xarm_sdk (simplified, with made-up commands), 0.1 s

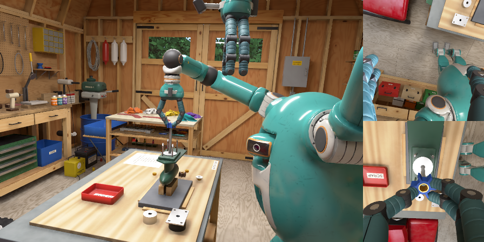R 452 -116 307, -1 1 -100, -100 7 1, 11, tips 0 -15 145, 12 15 146, -12 13 146. L 305 316 504, 0 0 -100, 0 -100 0, 126, tips 0 75 145, 12 -74 147, -12 -74 147. Base. Camera 384 862 485, 3 -98 -17, -100 -4 5
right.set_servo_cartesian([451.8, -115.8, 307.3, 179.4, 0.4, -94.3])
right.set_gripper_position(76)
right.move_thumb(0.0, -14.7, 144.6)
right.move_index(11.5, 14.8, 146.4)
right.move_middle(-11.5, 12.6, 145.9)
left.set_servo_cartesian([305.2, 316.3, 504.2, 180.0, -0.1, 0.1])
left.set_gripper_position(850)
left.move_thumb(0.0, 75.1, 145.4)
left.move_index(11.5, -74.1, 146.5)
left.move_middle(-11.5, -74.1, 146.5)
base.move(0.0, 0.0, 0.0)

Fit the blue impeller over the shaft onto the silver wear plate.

right.set_servo_cartesian([451.9, -115.4, 294.1, 179.3, 0.4, -94.3])
right.set_gripper_position(4)
right.move_thumb(0.0, 21.9, 119.9)
right.move_index(11.5, -16.3, 130.0)
right.move_middle(-11.5, -17.6, 127.8)
left.set_servo_cartesian([305.2, 316.4, 504.2, 180.0, -0.1, 0.1])
base.move(0.0, -0.1, 0.0)
